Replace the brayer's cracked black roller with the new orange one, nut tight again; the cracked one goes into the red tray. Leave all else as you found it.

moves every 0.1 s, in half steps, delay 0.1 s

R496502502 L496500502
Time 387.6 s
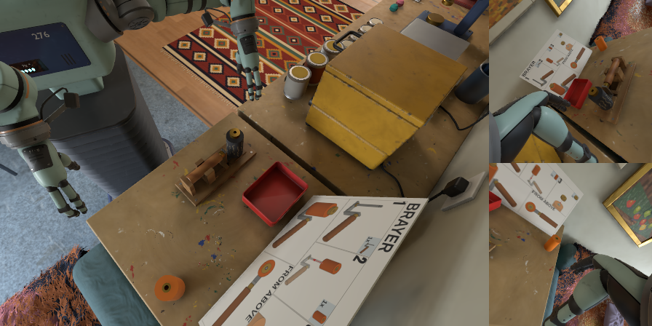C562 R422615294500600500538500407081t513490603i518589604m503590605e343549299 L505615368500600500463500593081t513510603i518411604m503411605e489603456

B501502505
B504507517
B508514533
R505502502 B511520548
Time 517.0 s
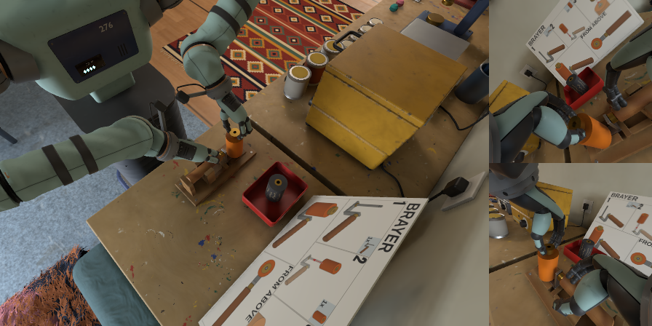C562 R480638331516585551592506461038t513513605i518565605m503563605e392584275 L499633342500600501420500560019t516477604i517443605m503447605e517556411

Rm496511503 L496500498498568501500t495478492i499518494m501507497
L499502498498562501500t493479492
Rm496511503 L501500502500546500500i499515495
Rm496511503 L501500502500528500500t491481493m502508497
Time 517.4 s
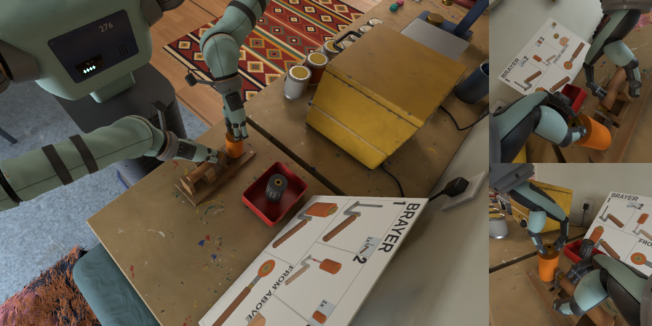C562 R479638331516584551592506461039t513513605i518565605m503564605e392584275 L498633342500600500458500591016t520475604i517446605m502447605e521562424

Rm496512503
Lt487481493i500517494
hold
Rm497513503 Lt485481492
L498502501501502502500t490485495i499512496m501506498
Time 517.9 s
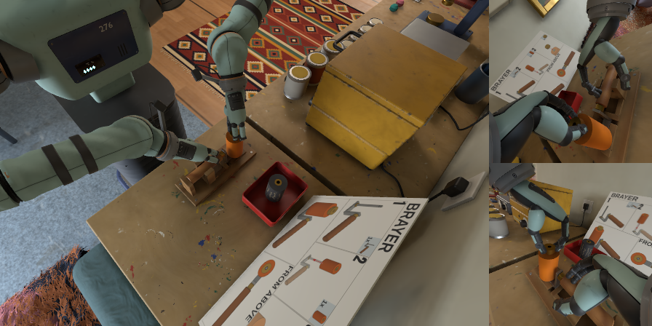C562 R479638331516584551592506461039t513513605i518565605m503564605e392584275 L499632342500600500469500595015t522474604i518445605m503447605e522563427

L498502501501508502500t496495499i500504499m500502499e498492504
L498502501501514502500t500501500i500499500m500499500
Rm496514503 L498502501500514500500i500499500
L499502503500514500500t499502500i500498500m500498500
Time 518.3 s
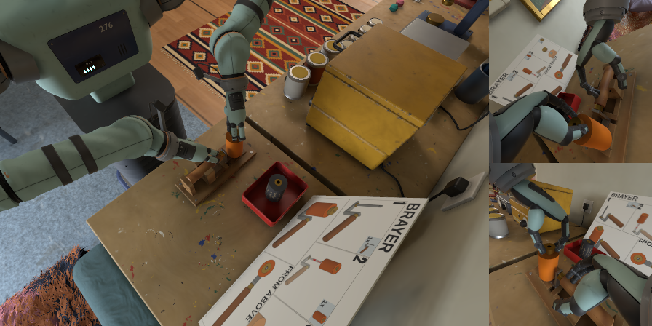C562 R479638331516585551592506461039t513513605i518565605m504565605e392584275 L498632342500600500474500596017t523475604i518444605m503446605e522563427

L498502501501514502500t499503500i500498500m500498500
L500502500501514502500t497507501i500495500m500494500
L500504500500512500500t494508501i500494500m501492500
R498516501t500497500i500503500m496517503 L500500500500508500500t493503501i500498500m501496500
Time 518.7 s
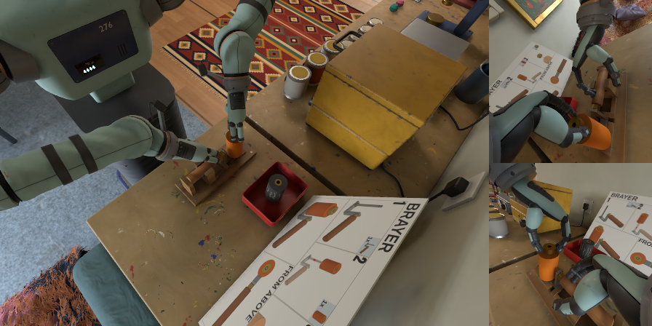C562 R479638331516585551592506461039t513513605i518565605m504565605e392584275 L498632342500600500485500599027t521480604i518439605m503441605e522563429

R498496501t500493500i500507500m495522502 L500480500t494506500i500495500m501494500
R498472501m495523501 L501460502502502499500t496510500i500490500m500491500
R496448501499500503500m500504499 L500448514t497510500i500491500
R484436501497498502500t500493500i500506500m504495498 L499442532t498501500i500501500m500501500
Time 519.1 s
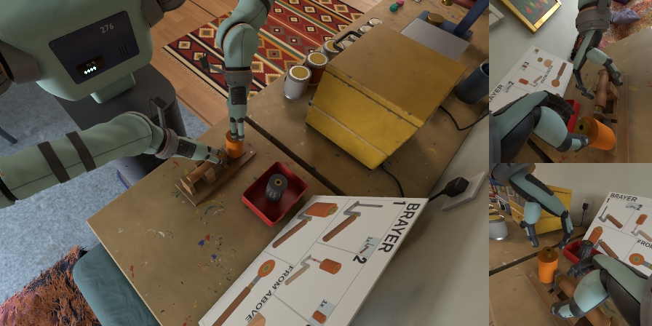C562 R479634330514585551591509460058t513508605i518571605m499586607e392581275 L499626342500600500488500599045t514488605i518431606m504431606e521561431

R462438501489498505500t500489500i500511500m504498499 L502448554t499503500i500499500m500498500
R445446496484498508500t500488500i500512500m502504499 L506460572t499508500i500493500m500493500
R432456491479498511500 L508466578t500514500i500486500m500486500
R427462488476498511500 L510470577t500514500i500487500m500486500
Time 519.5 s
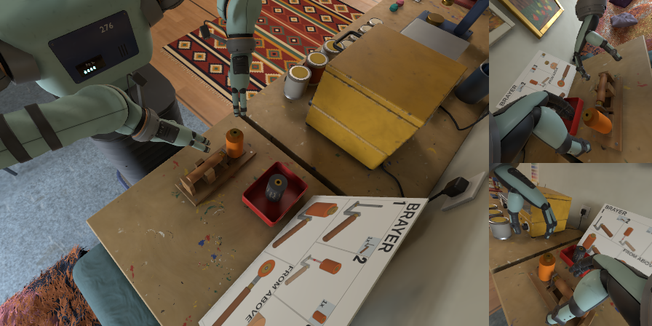C562 R472622329511588545592508461073t513497605i518582606m503583606e386569276 L500616353500600500488500599052t513493605i518428606m503428606e517558446

R436470489479498509500t500499500 L508476564
R450478492484498508500 L504482547
R464486492488498508500 L502488532
R475492495493498504500 L503494522
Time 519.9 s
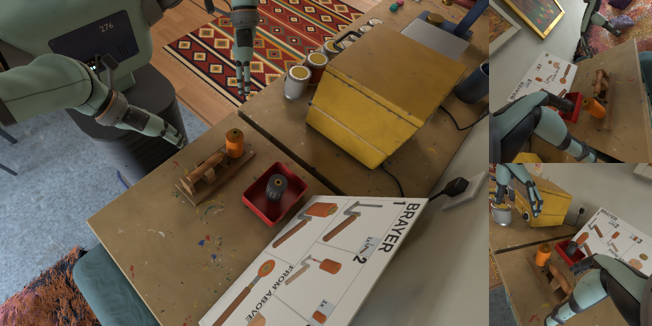C562 R458614327505595530591508460079t513494604i518585605m503585605e376559278 L502609368500600500488500599079t513506605i518415606m503415606e512560462

R484496498495498503500 L502496513
R490498499 L501498509
L499500506
hold
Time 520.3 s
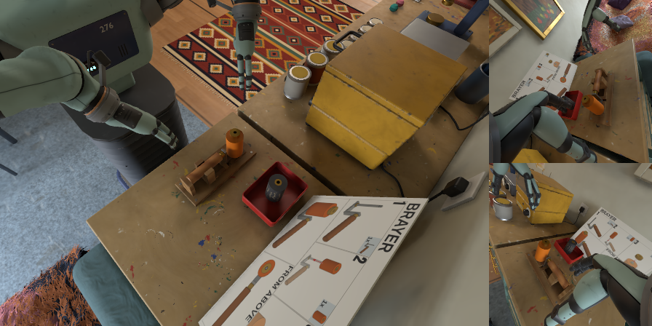C562 R455613326503596527592509461079t513494605i518585605m503585605e374557278 L503608370500600500488500599079t513507604i518415606m503415606e510562466

hold
hold
hold
R497502499 L497502499
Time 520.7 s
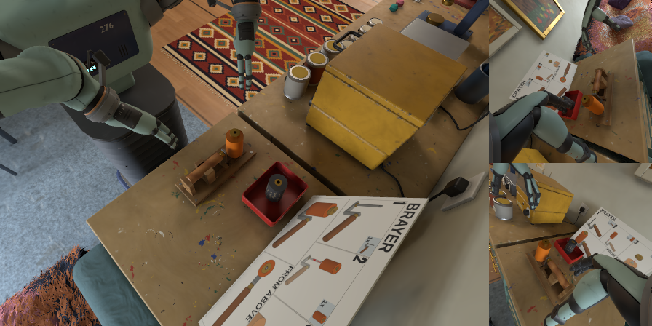C562 R455613326502596527592509461079t513494605i518585605m503585605e373557278 L503608370500600500488500599079t513507604i518415606m503415606e510562466

hold
hold
hold
hold
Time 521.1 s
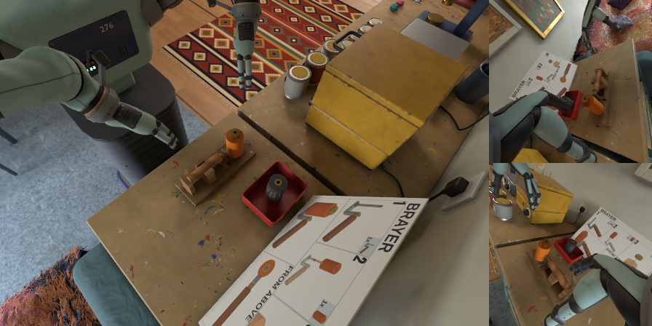C562 R455613326502596527592509461079t513494605i518585605m503585605e373557278 L503608370500600500488500599079t513507604i518415606m503415606e510562466

done
